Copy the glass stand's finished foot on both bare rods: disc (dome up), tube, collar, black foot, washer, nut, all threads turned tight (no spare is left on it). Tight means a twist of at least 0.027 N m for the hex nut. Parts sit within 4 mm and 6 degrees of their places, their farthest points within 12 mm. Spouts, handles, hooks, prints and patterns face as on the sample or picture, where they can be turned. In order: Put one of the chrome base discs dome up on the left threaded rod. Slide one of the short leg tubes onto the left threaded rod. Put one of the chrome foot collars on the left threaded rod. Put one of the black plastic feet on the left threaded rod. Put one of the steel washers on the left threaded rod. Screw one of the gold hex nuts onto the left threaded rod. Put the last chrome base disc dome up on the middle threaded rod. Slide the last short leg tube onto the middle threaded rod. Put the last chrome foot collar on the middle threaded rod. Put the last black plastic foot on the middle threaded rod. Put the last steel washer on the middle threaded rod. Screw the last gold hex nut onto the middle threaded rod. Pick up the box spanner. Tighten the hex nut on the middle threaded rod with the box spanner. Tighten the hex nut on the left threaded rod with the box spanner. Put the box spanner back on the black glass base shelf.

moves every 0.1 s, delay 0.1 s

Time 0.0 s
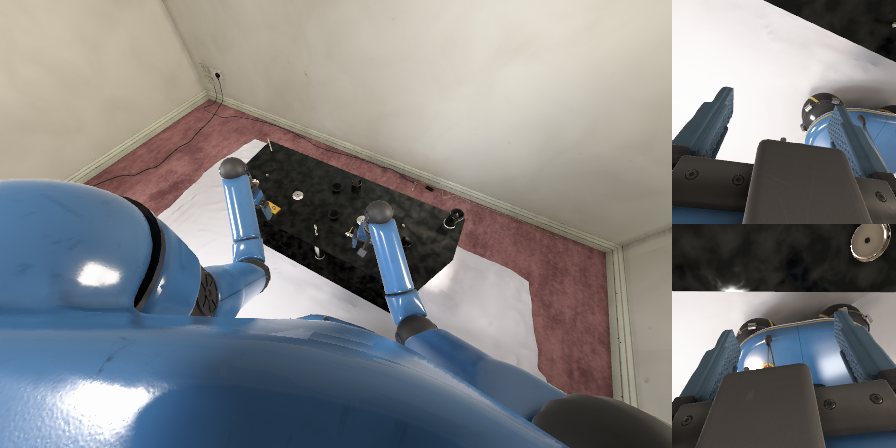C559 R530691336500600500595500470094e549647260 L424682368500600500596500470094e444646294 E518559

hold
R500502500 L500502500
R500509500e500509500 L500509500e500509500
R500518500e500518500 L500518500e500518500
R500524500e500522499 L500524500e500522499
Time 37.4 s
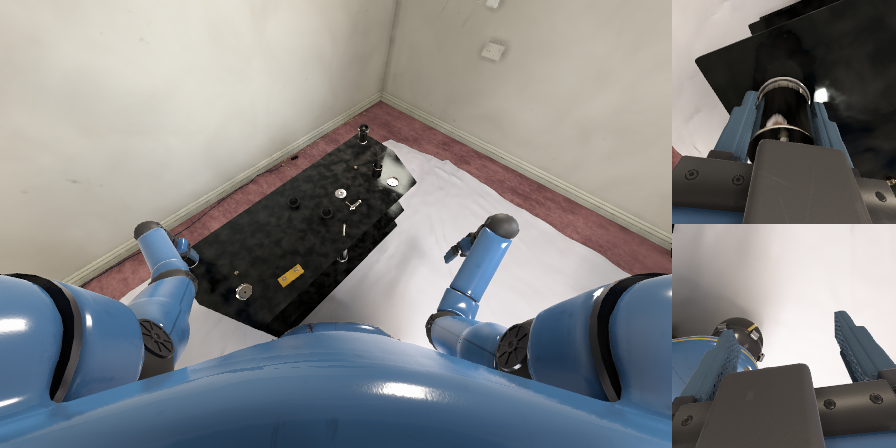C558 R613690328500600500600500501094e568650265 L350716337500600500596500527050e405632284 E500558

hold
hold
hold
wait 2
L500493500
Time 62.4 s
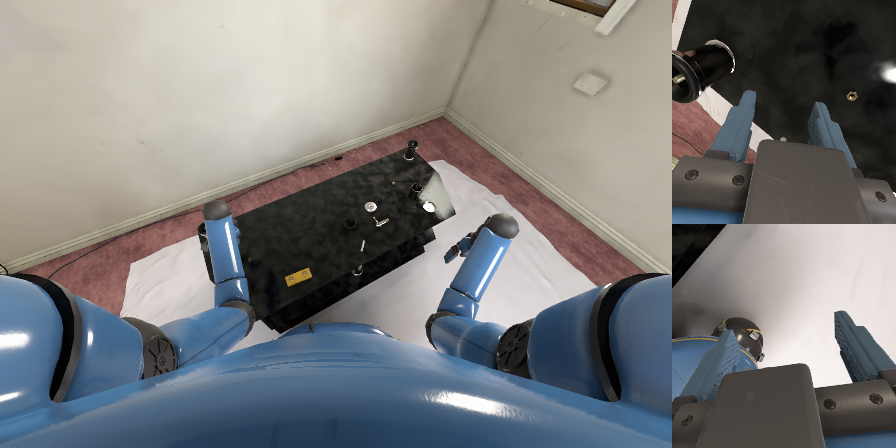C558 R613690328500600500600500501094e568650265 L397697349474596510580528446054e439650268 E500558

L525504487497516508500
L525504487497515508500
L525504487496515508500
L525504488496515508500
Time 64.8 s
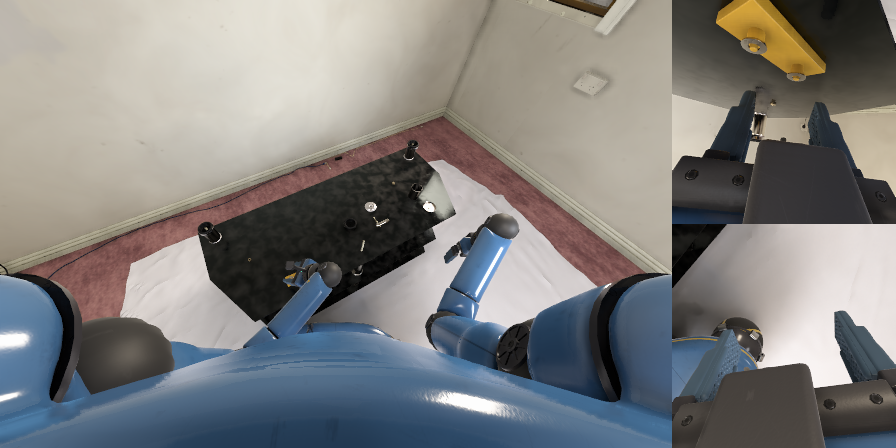C558 R613690328500600500600500501094e568650265 L456706320434571525465500406054e446653243 E500558

L493514496
L495515497
L498512498
L499506499
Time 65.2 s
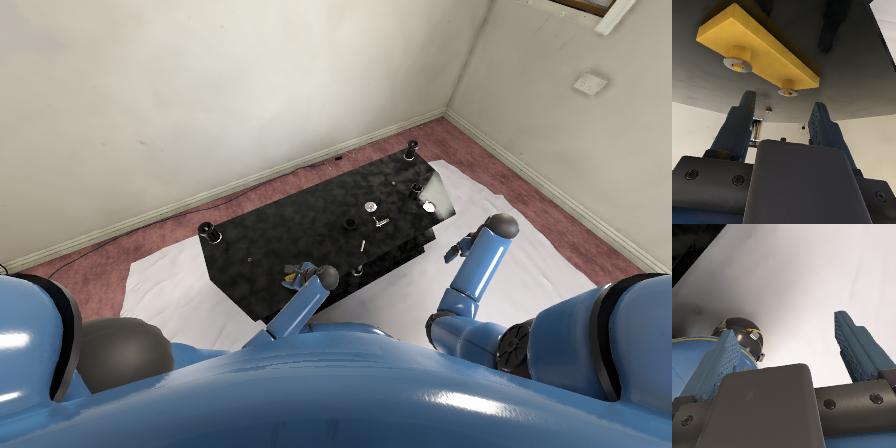C558 R613690328500600500600500501094e568650265 L454712319434570525465500406050e446653242 E500558

hold
L500500500
hold
hold
hold
L500500500500500500478
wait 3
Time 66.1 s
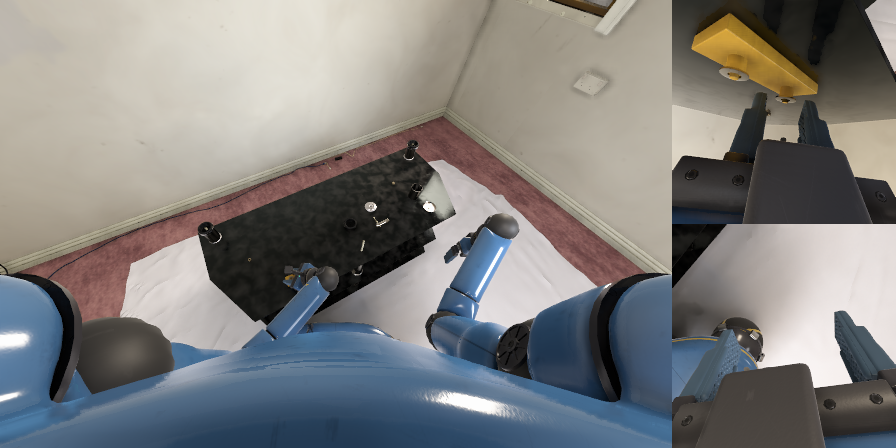C558 R613690328500600500600500501094e568650265 L454713319434571525465500406034e446653242 E500558

hold
hold
hold
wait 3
L498492501
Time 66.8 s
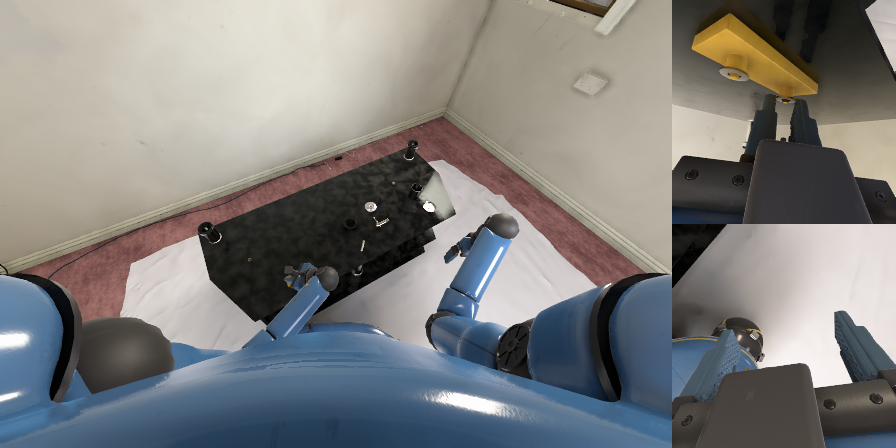C558 R613690328500600500600500501094e568650265 L454713319434571525465500406017e446653242 E500558

L495485503
L485481508
L473480514
L464483520
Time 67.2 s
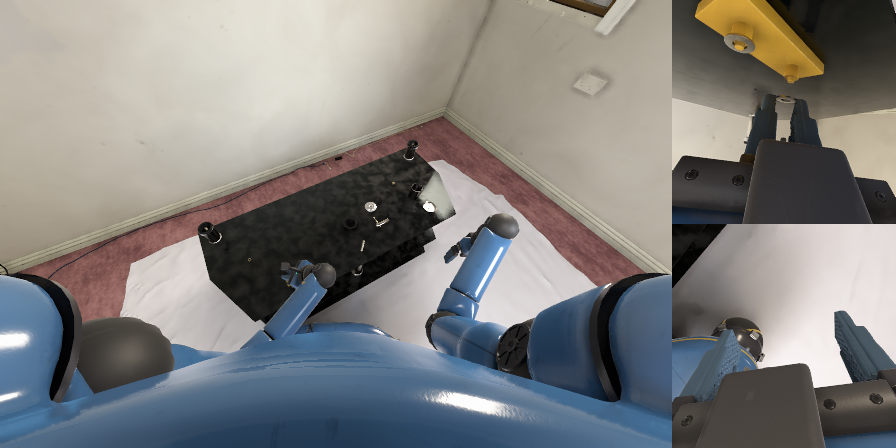C558 R613690328500600500600500501094e568650265 L451707321434571525465500406017e445653241 E500558

L459488523
L456490524
L455492524
L456493524
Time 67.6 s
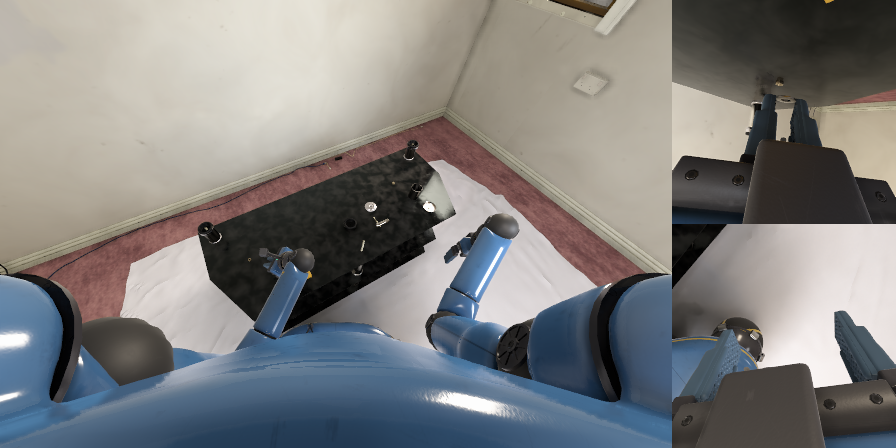C558 R613690328500600500600500501094e568650265 L433701330434571524465500406017e446653240 E500558

L456492525
L456492525
L456493525
L456493524
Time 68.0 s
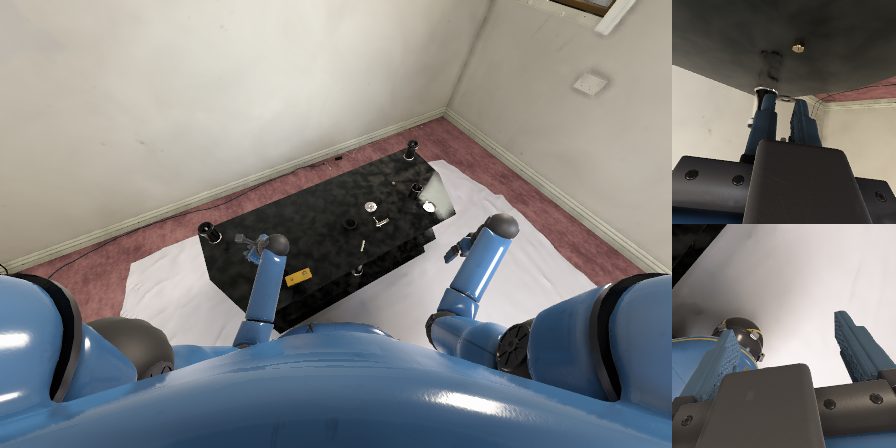C558 R613690328500600500600500501094e568650265 L413698341434571525465500406017e447653247 E500558

L456492524
L456492525
L456493525
L459493524
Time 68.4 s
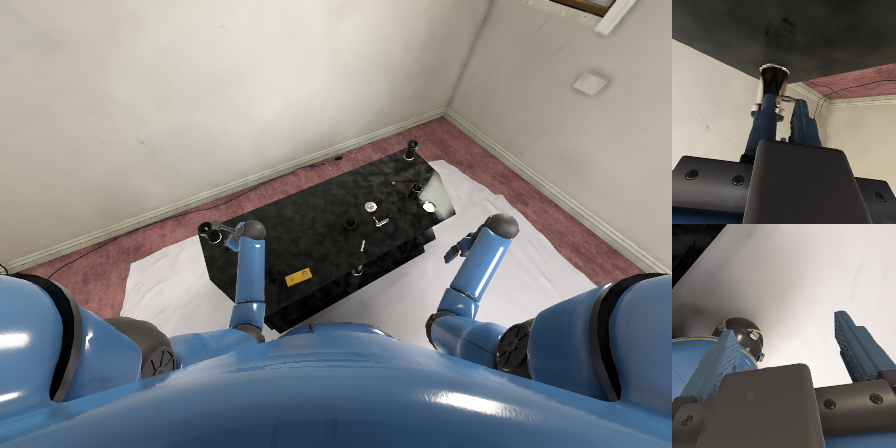C558 R613690328500600500600500501094e568650265 L393695351434571525465500406017e445652258 E500558

L463494521
L471495516
L481496511
L491497506
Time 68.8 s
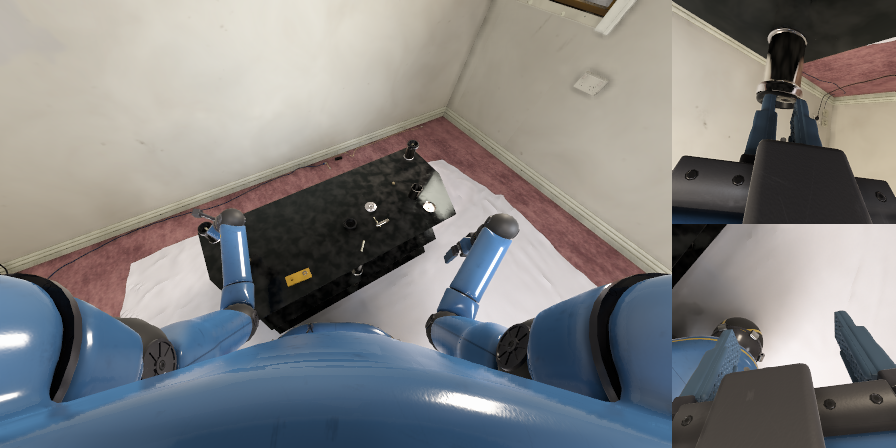C558 R613690328500600500600500501094e568650265 L377692360434571525465500406017e440649269 E500558

hold
hold
L500500500
L499500500
L493500503
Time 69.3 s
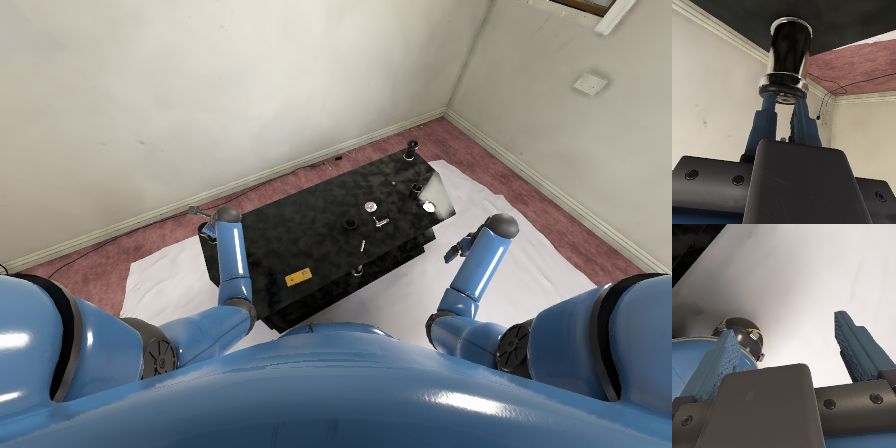C558 R613690328500600500600500501094e568650265 L375692361434571525465500406017e438649271 E500558

L485501506
L479503508
L477504509
L484506506
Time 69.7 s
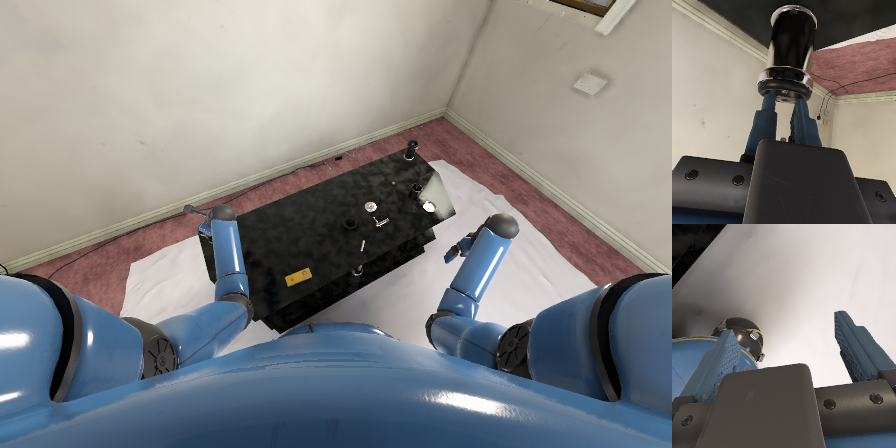C558 R613690328500600500600500501094e568650265 L369692364434570525465500406017e436647274 E500558

L493508503
L498505501
hold
hold
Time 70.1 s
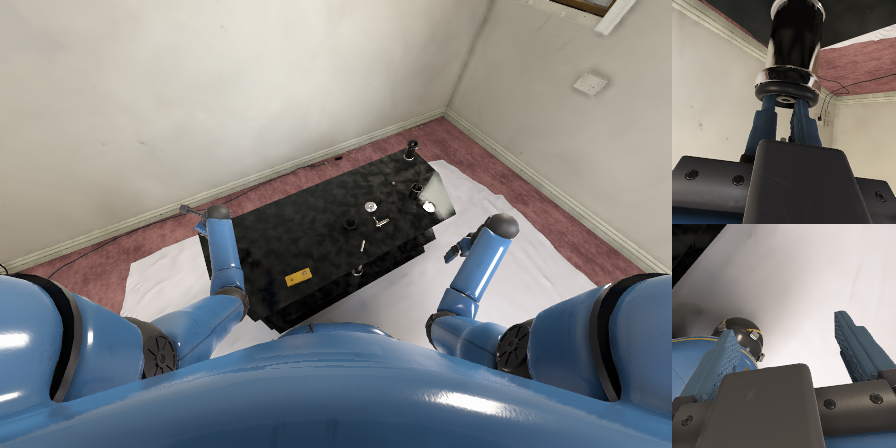C558 R613690328500600500600500501094e568650265 L364695366434570525465500406017e433646277 E500558

L500501499
L500502499
hold
hold
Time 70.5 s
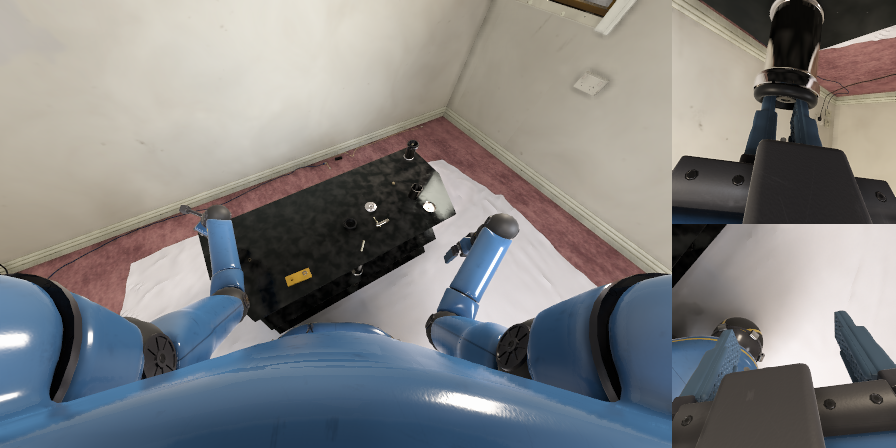C558 R613690328500600500600500501094e568650265 L364696365434571525465500406017e433646277 E500558

L500500500
hold
L500500500500500500510
L500500500500500500503
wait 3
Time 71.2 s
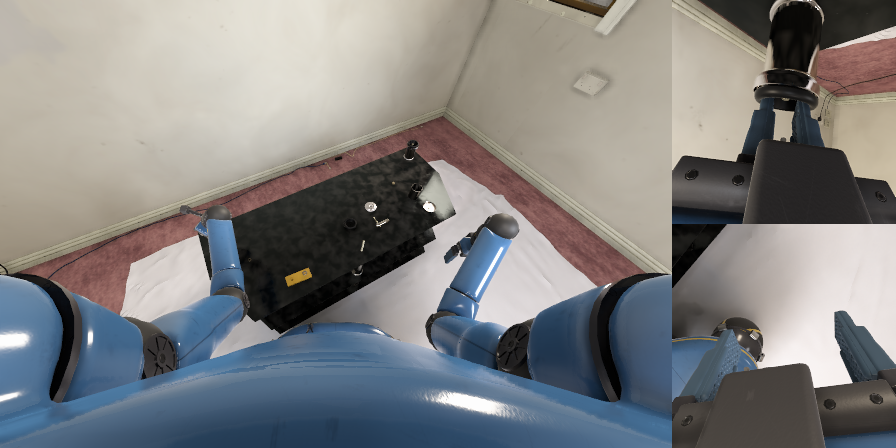C558 R613690328500600500600500501094e568650265 L364696365434571525465500406021e433646277 E500558

hold
hold
hold
L500499500500500500496
hold
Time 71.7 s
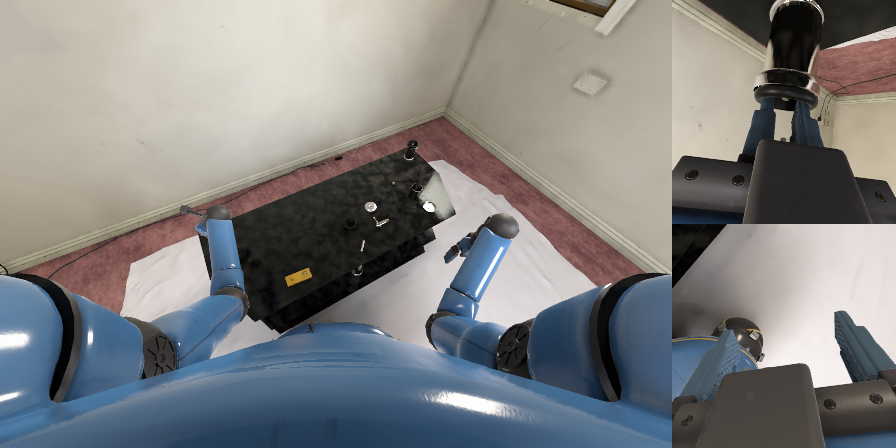C558 R613690328500600500600500501094e568650265 L364696365434571525465500406016e433646277 E500558

hold
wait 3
L501493499
L505487498
L515489491
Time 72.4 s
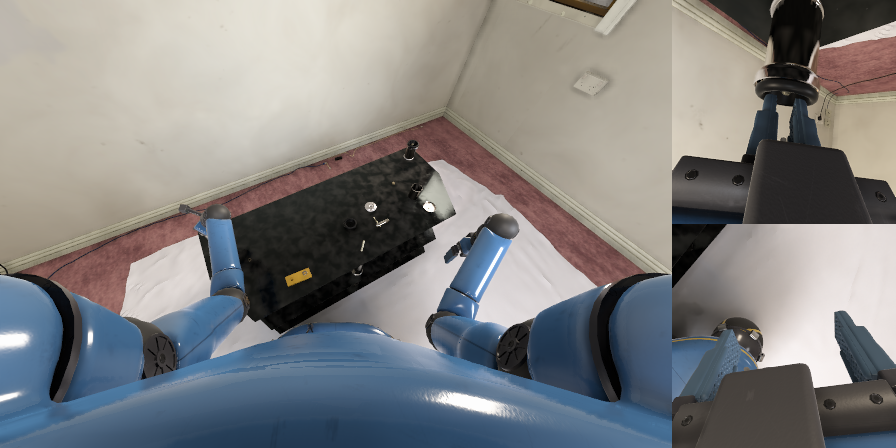C558 R613690328500600500600500501094e568650265 L365693365434571525465500406016e434646276 E500559

L526495484500500500538
L534505480
L538513478
L538518477
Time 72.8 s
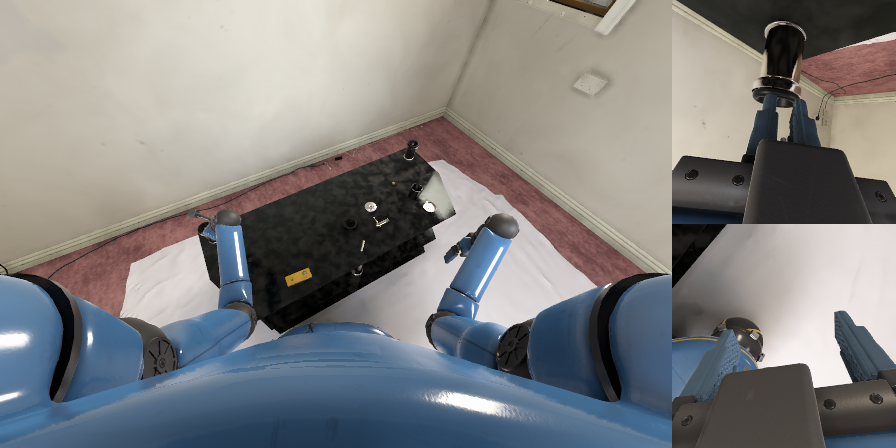C558 R613690328500600500600500501094e568650265 L377694358434571525465500406017e439649269 E500558

L538520478
L538521478
L538520478
L535518480
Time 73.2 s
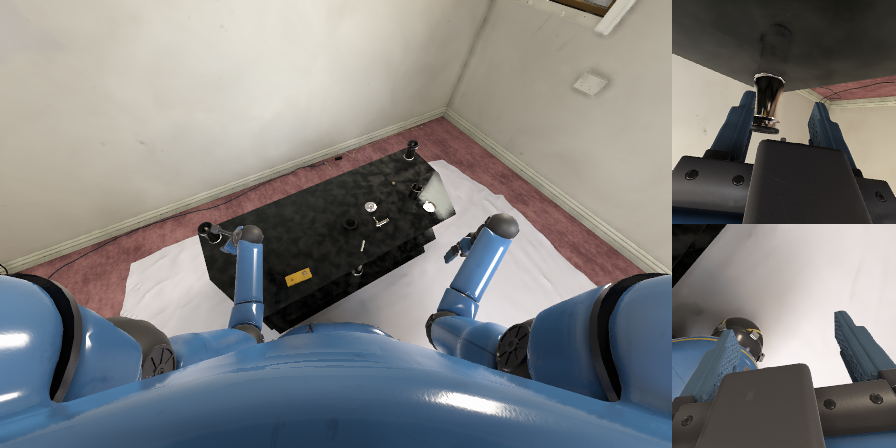C558 R613690328500600500600500501094e568650265 L396703347433570525465500406054e446653254 E500558

L531517482
L523513486
L516509491500500499500
L508504496
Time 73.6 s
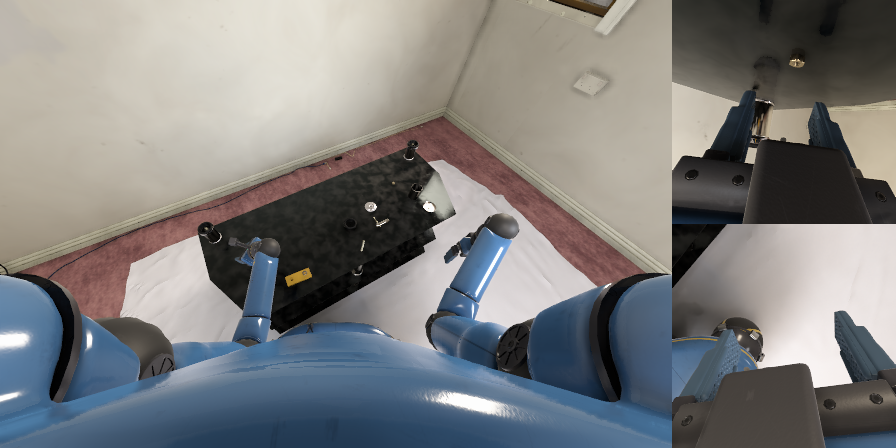C558 R613690328500600500600500501094e568650265 L407709341434570525465500406054e447653248 E500558

hold
L500500500
hold
L500501500500500500476
L500508498500497500500
L500515497500495500500
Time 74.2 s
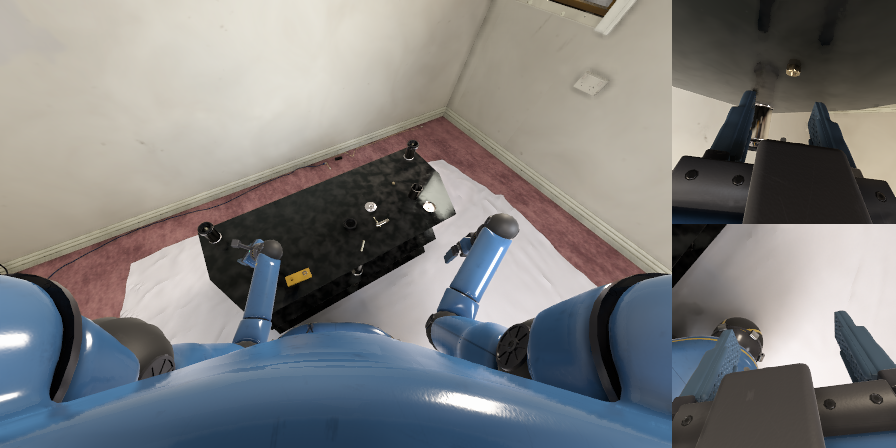C558 R613690328500600500600500501094e568650265 L408710340434571525466500406054e447653248 E500559

L500516498
L500513499500499500500
L500507500500499500500
hold
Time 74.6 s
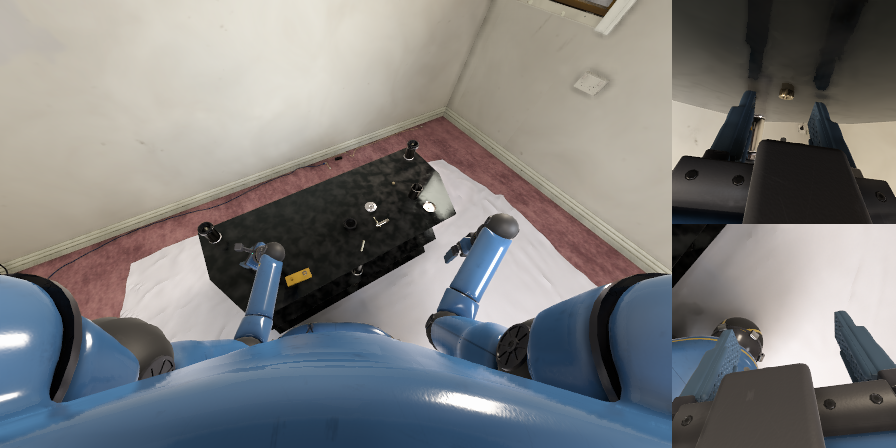C558 R613690328500600500600500501094e568650265 L408716340433571522469500405054e447653250 E500559

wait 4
L500500500500500500470
hold
hold
hold
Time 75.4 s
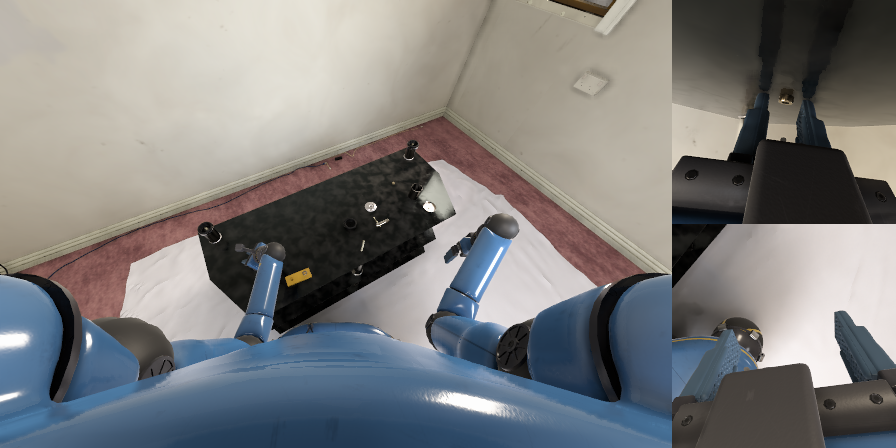C558 R613690328500600500600500501094e568650265 L408717340433571521470500405030e447653250 E500558

hold
hold
hold
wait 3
L499492501
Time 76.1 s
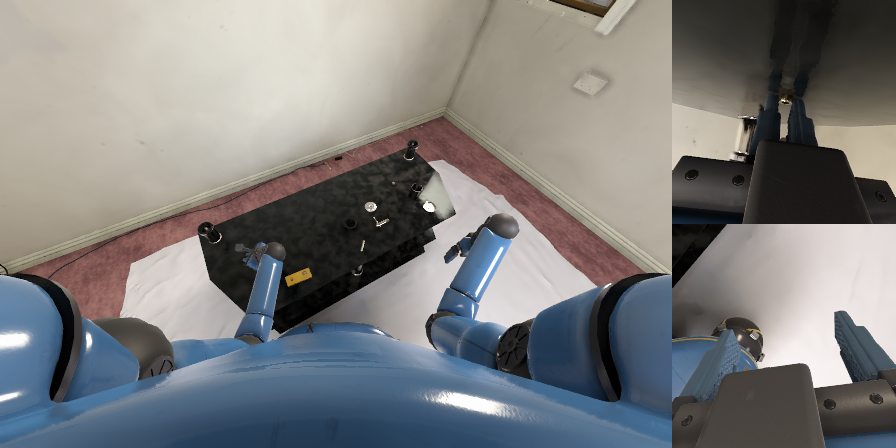C558 R613690328500600500600500501094e568650265 L408717340433571521470500405012e447653250 E500558

L496483503500499500500
L487477510500494499500
L478473519500489498500
L471474525499485498500
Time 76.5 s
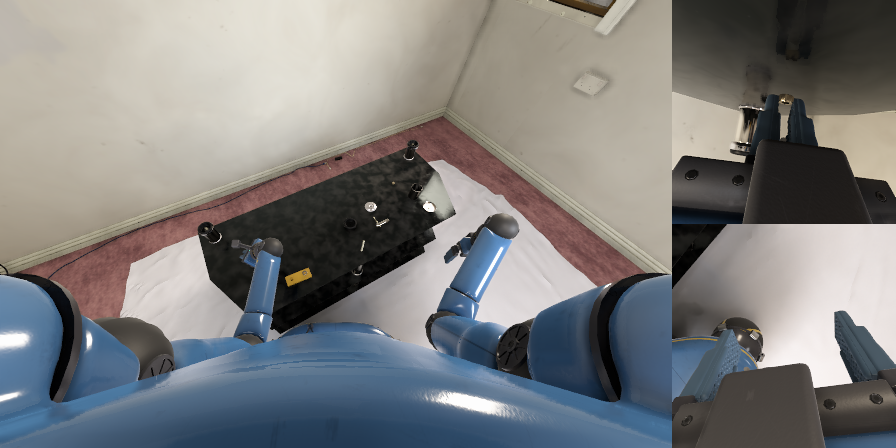C558 R613690328500600500600500501094e568650265 L405711342432571519474501404012e447653253 E500558

L466477528499483499500
L464478530500482499500
L465479530500482500500
L466480529500483501500
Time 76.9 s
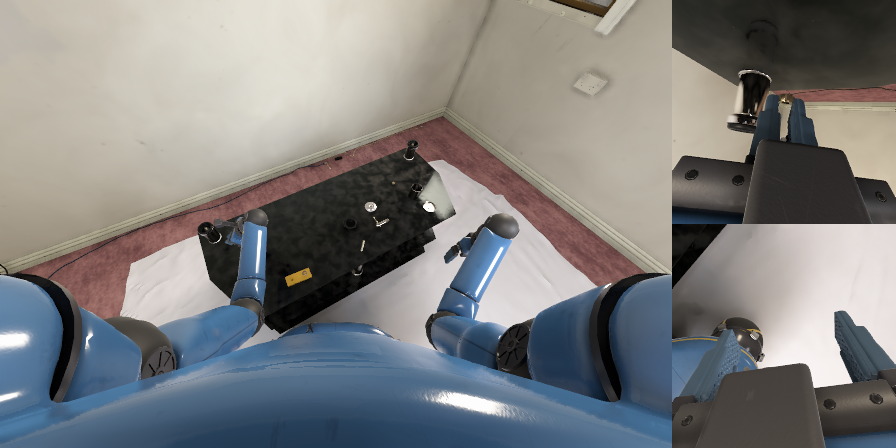C558 R613690328500600500600500501094e568650265 L391700354431573501499500400012e443648275 E500559

L469482526500485502500
L476486520500488502500
L484490514500492501500
L492494507
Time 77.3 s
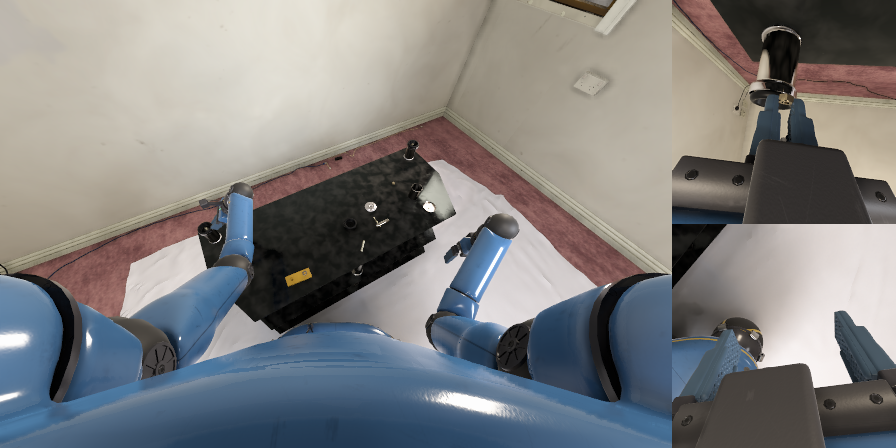C558 R613690328500600500600500501094e568650264 L377693365431571485522500402012e435635297 E500559

hold
hold
hold
hold
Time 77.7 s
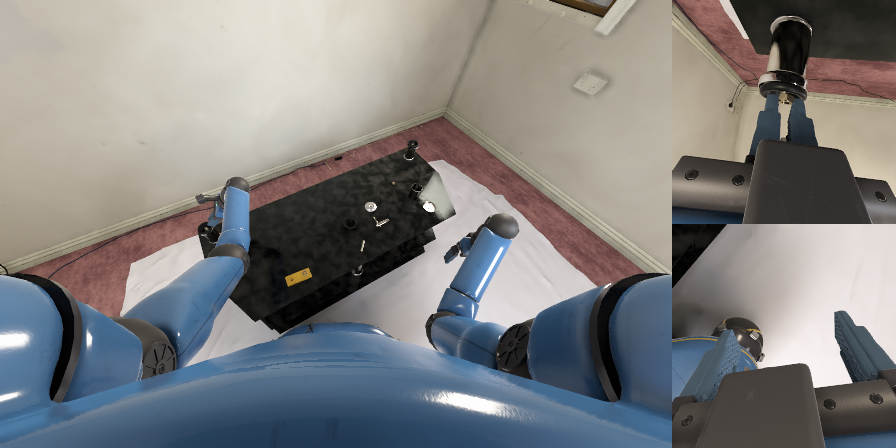C558 R613690328500600500600500501094e568650265 L375691367432571483525500403012e433632301 E500558

hold
L501500500
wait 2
L500500500
hold
L496500499
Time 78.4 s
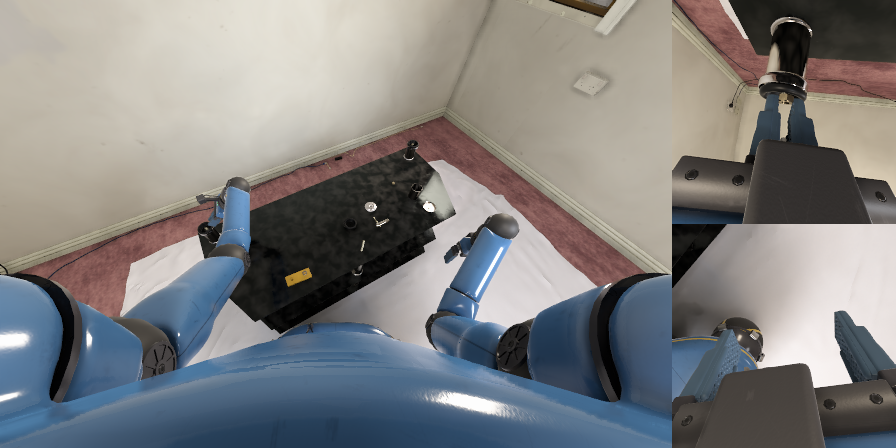C558 R613690328500600500600500501094e568650265 L375691367432571483525500403012e433632301 E500558

L488500497
L481501495
L476503493
L479505494
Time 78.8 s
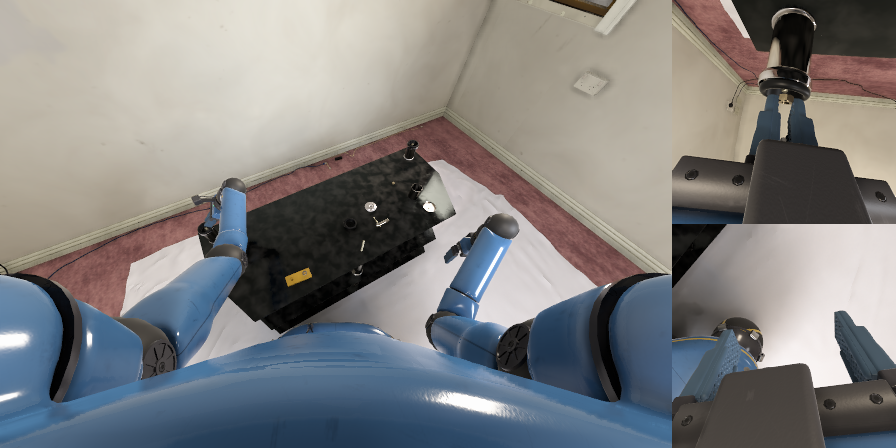C558 R613690328500600500600500501094e568650265 L370692366432571483525500403012e431632301 E500558

L487507497
L495507499
hold
L500500500
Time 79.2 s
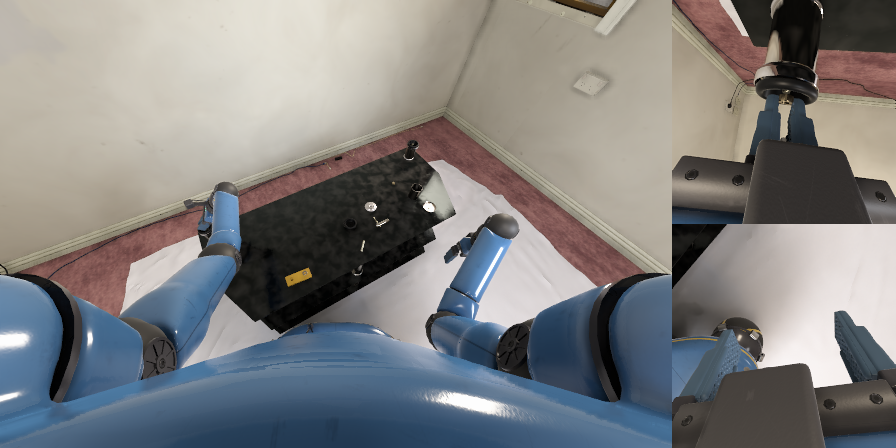C558 R613690328500600500600500501094e568650265 L364695364432571483525500403012e428631301 E500558

hold
hold
L500501500
L499502500
L499502500
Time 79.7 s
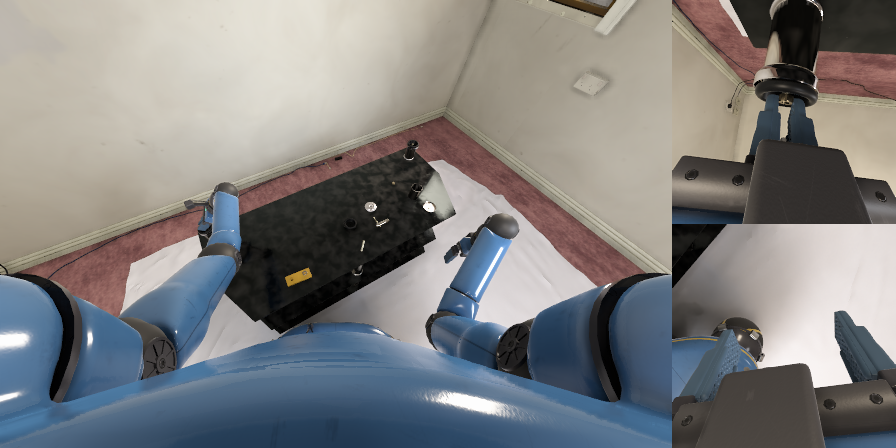C558 R613690328500600500600500501094e568650265 L364695364432571483525500403012e428630301 E500558

L499503499500501501500
L500503500500507500500
L500503501499514500500
L499503501499518500500
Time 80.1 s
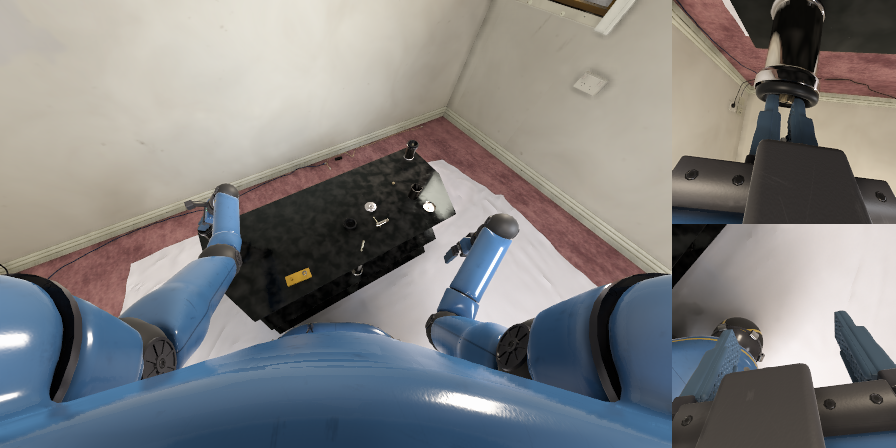C558 R613690328500600500600500501094e568650265 L364695364431571486521501402012e429632300 E500558

L499503500500518499500
L500503500500518499500
L500503501500518500500
L500503501500518500500
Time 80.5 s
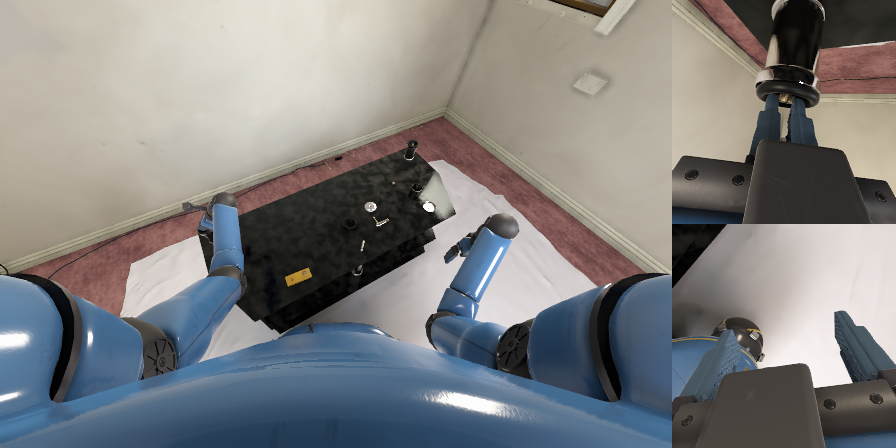C558 R613690328500600500600500501094e568650265 L364695365430571505494500400012e431641288 E500558

L500503500499518500500
L501503500499518500500
L501503501500518500500
L501503501500518499500
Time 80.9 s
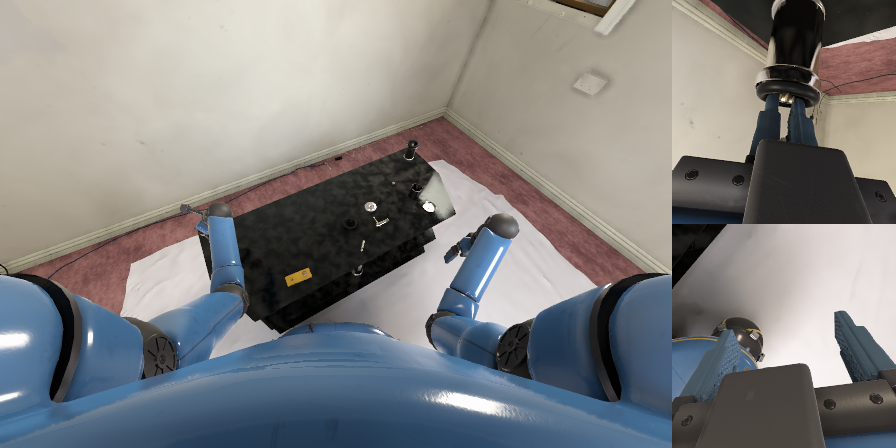C558 R613690328500600500600500501094e568650265 L364695366433570524467500406012e433646278 E500558

L501503500499518499500
L501503500499518500500
L501503500499518500500
L501503500499518500500
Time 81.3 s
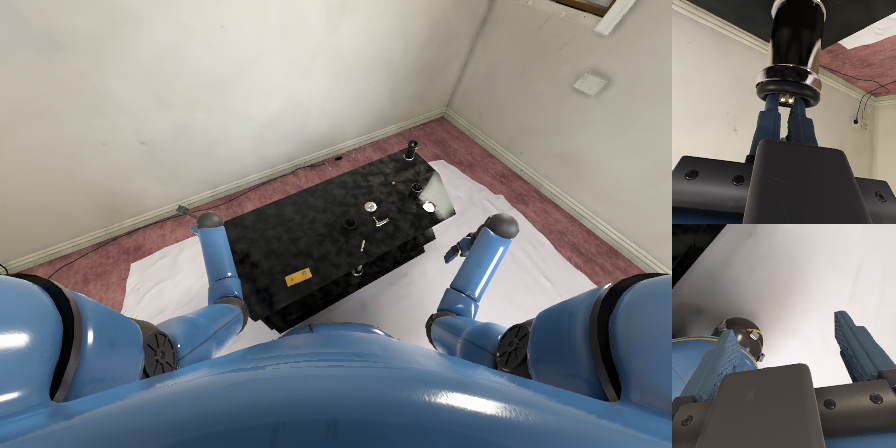C558 R613690328500600500600500501094e568650265 L364695366442570541442500418012e434648271 E500558

L501503500500517500500
L501503500500511500500
hold
hold
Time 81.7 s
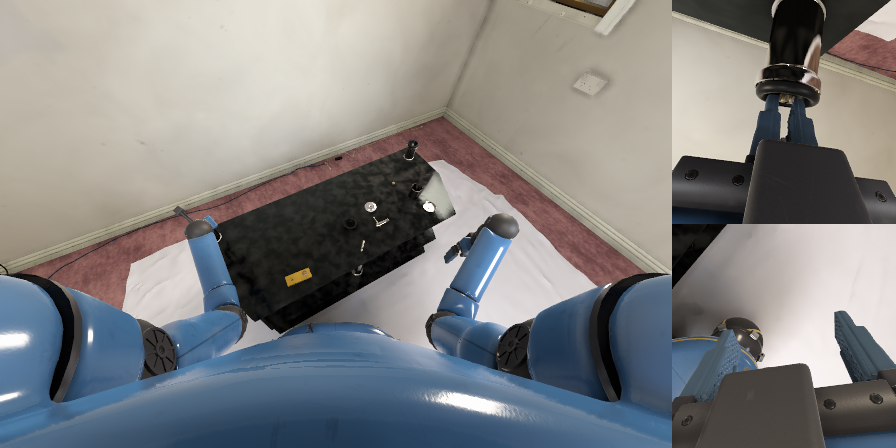C558 R613690328500600500600500501094e568650265 L364695367453570553425500433012e433649267 E500558

L501500499
L501498499
hold
hold
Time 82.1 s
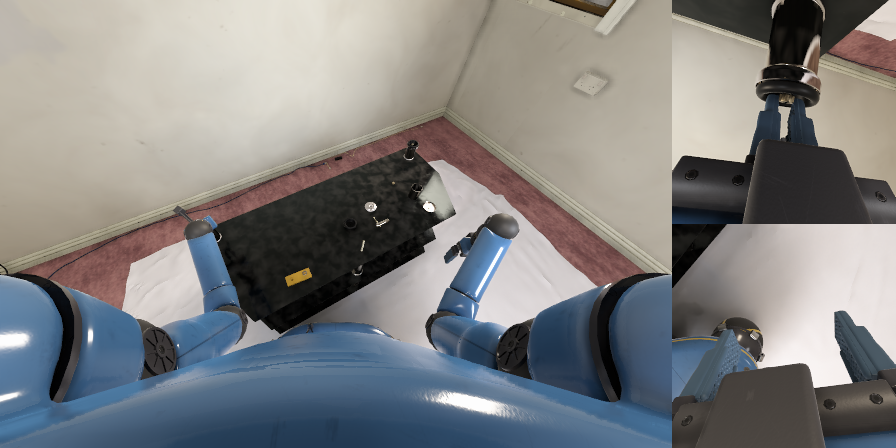C558 R613690328500600500600500501094e568650265 L365695366453570553425500434012e434649267 E500558

hold
hold
hold
L499499500
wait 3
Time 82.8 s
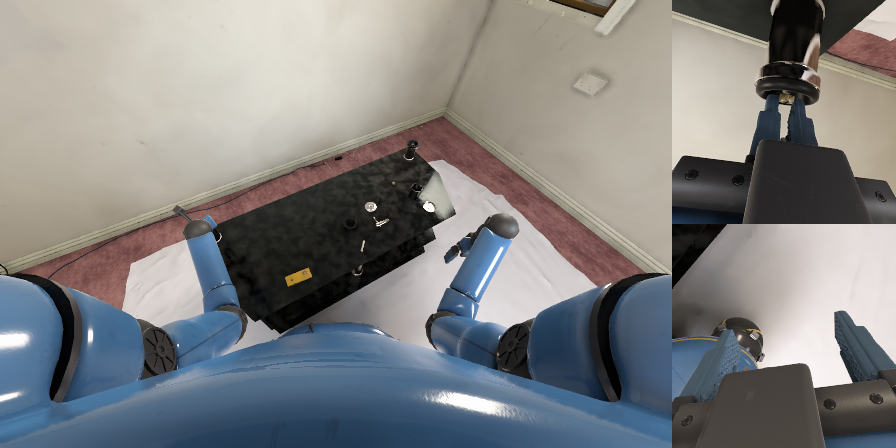C558 R613690328500600500600500501094e568650265 L365694366453570553425500434012e433649267 E500558

L499500499500492499500
L498499499500485499500
L498499499500483500500
L499499499500482500500
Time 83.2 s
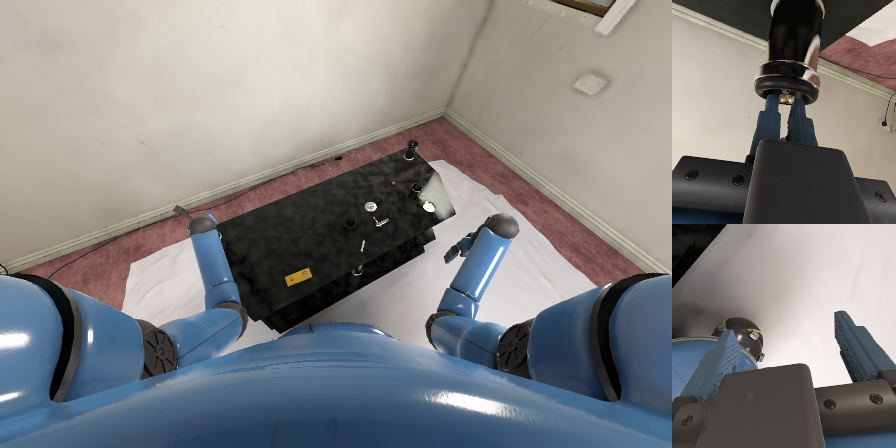C558 R613690328500600500600500501094e568650265 L364694366446571546436501424012e434649269 E500558

L499499499500482500500
L498500498499482500500
L498499498499482500500
L499499499500482500500
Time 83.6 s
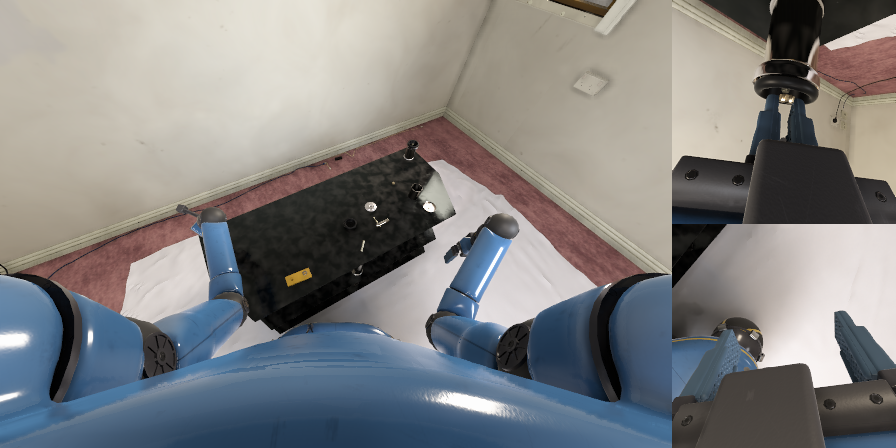C558 R613690328500600500600500501094e568650265 L363694365436571529459500409012e433647275 E500558

L500500499500482500500
L500500498500482500500
L499500498500483500500
L499500499500483500500
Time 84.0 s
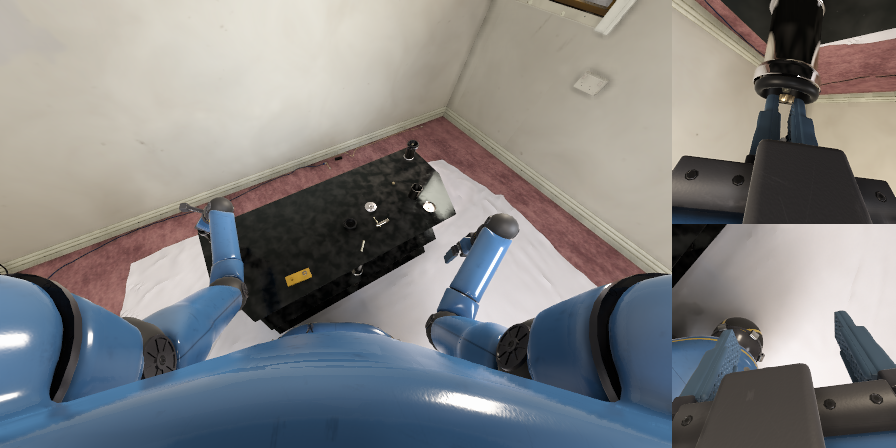C558 R613690328500600500600500501094e568650265 L363694365430571510486500401012e432643283 E500558

L500500498500482500500
L500500498500482500500
L500500499500482500500
L500500499500484500500
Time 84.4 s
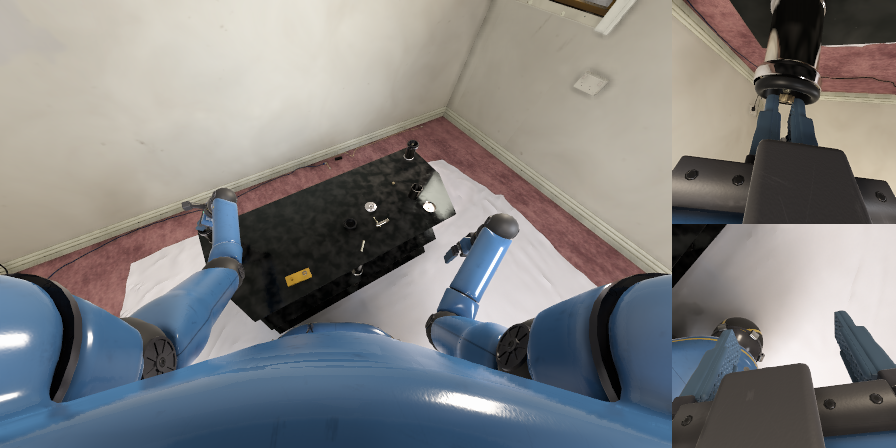C558 R613690328500600500600500501094e568650265 L363695364430571488517500401012e429634297 E500558

L500499499500490500500
hold
hold
hold
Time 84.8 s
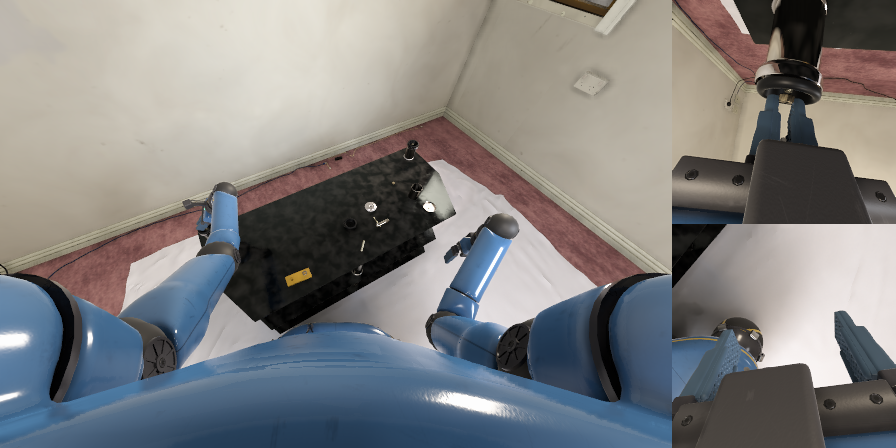C558 R613690328500600500600500501094e568650265 L363694364431570482525500403012e428630302 E500559

L501501499
L501502499
hold
hold
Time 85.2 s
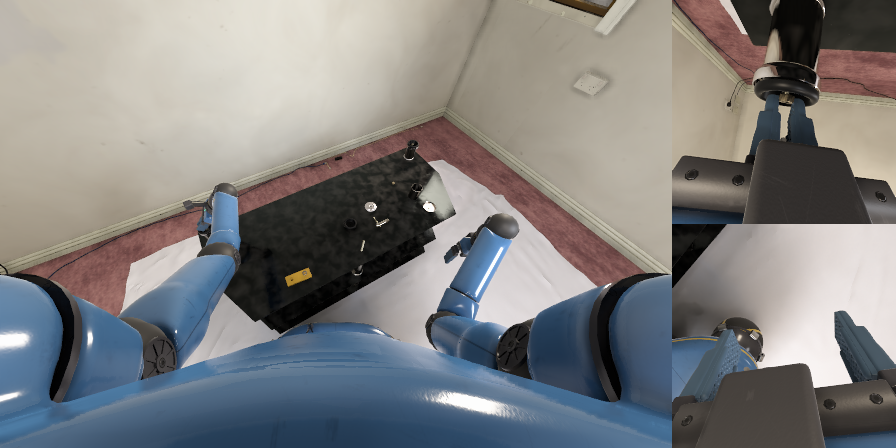C558 R613690328500600500600500501094e568650265 L363695364431570482525500403012e428630301 E500558

hold
L500500500
L500501500
L500501500
L500501500
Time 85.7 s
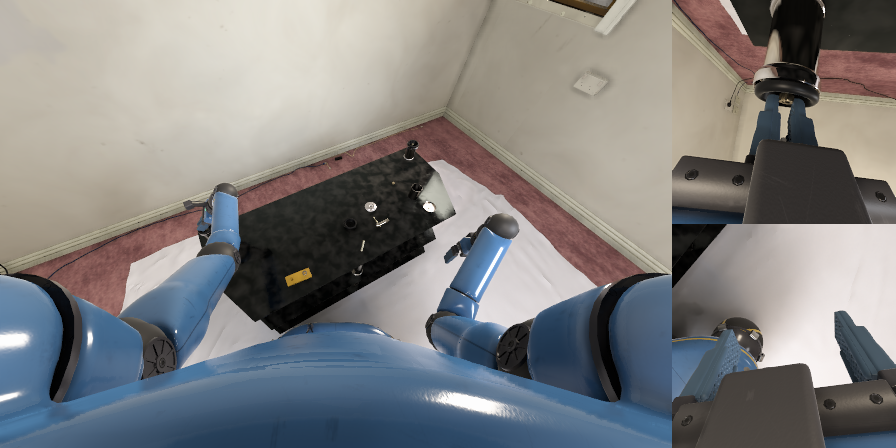C558 R613690328500600500600500501094e568650265 L363695364431571482525500403012e428630301 E500558

hold
hold
L500501501500508499500
L499501502500515499500
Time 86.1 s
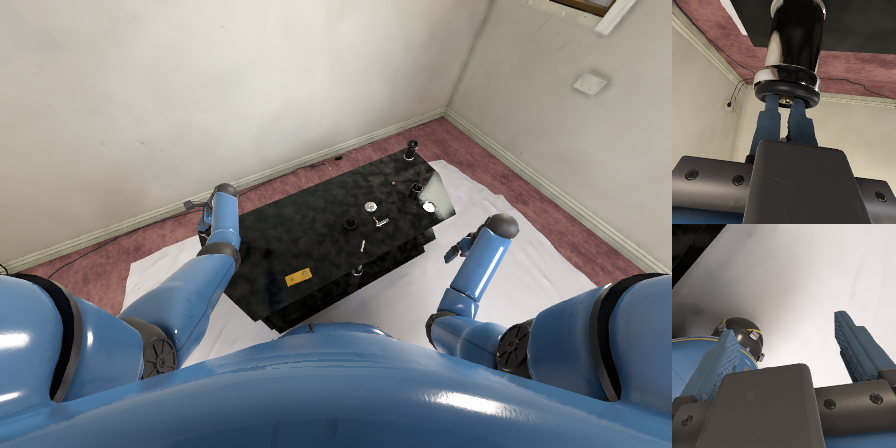C558 R613690328500600500600500501094e568650265 L363696364431571486520500402012e428632299 E500558

L500501502500518500500
L500501502500518500500
L500501502500518500500
L500501502499518500500
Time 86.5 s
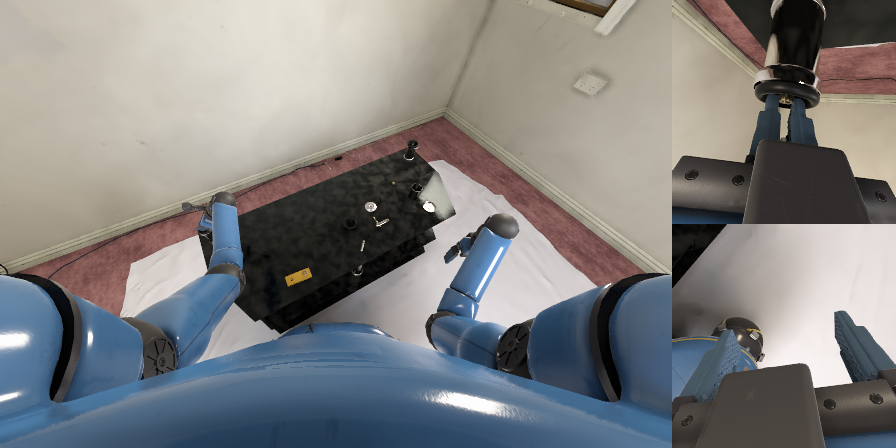C558 R613690328500600500600500501094e568650265 L363696365430571503497501400012e431639291 E500558

L500501502500518500500
L500501502500518500500
L501501502500518500500
L501501502500518500500
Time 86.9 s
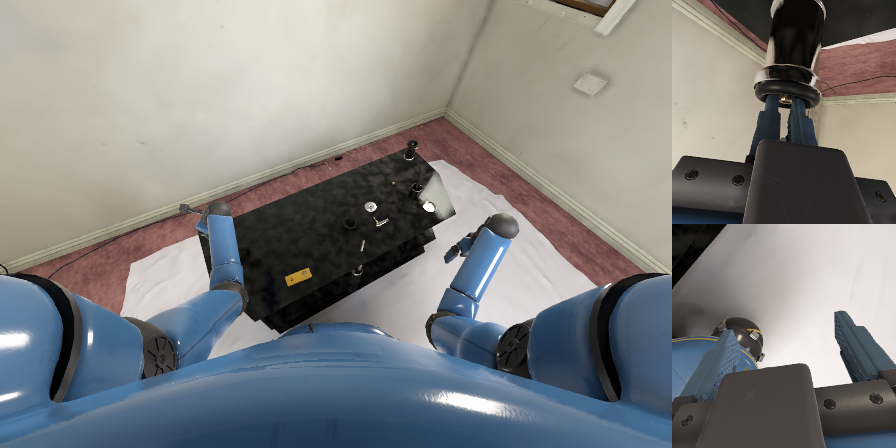C558 R613690328500600500600500501094e568650265 L363696366433571522470500405012e432644281 E500558

L501501502500518500500
L501501502500518500500
L501501502500518500500
L501501502500518500500
